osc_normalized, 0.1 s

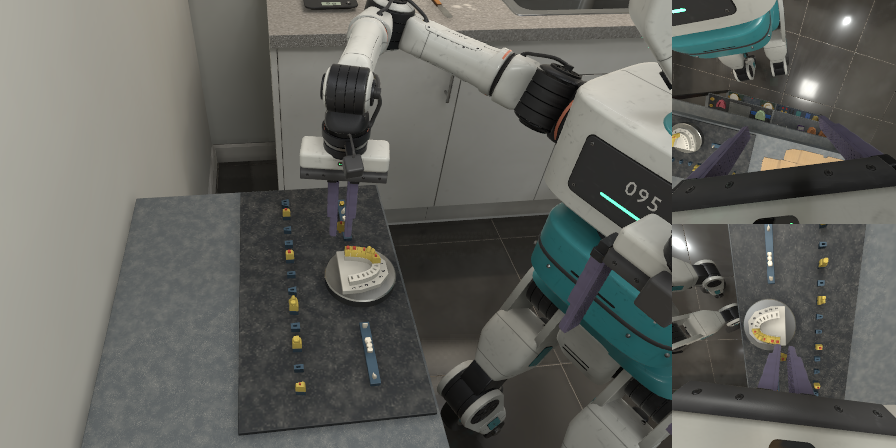R 405 -300 966, 0 -1 -100, 83 -55 0, 13. L 322 136 1094, 0 0 -100, 0 100 0, 128. Camera 746 226 1584, -38 -61 -70, -86 51 3

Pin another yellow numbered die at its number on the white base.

[-0.050, 0.118, -0.016, 0.006, -0.001, -0.042, 0.89, 0.000, 0.000, 0.000, 0.000, 0.000, 0.000, -1.00]
